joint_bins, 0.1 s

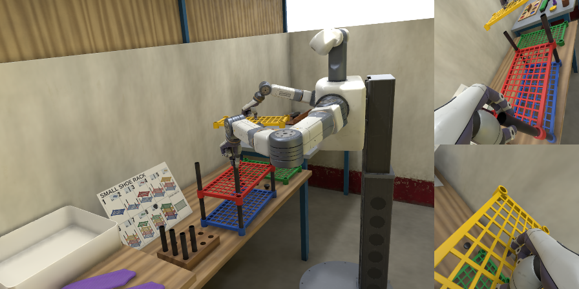R joints 32 71 -18 102 66 -72 17, 550 -449 352, 0 1 -100, 100 2 0, 34, tips 16 11 124, 15 75 125, 6 45 63, -10 43 56, -22 42 51. L joints 79 73 -79 124 92 -55 -8, 449 212 342, 0 -1 -100, -54 84 0, 14, tips 15 -32 124, 24 -60 125, 6 -60 125, -10 -43 56, -22 -41 51. Torso joints 707. Base. Camera 50 1474 848, 33 -89 -30, -94 -32 -10

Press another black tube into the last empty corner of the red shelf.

128 128 128 128 128 128 128 49 127 128 127 128 128 128 128 128 128 128 128 128 128 128 128 127 128 127 128 126 129 129 0 128 128 128 128 128 128 128 128 128 128 128 128 128 128 128 128 128 128 128
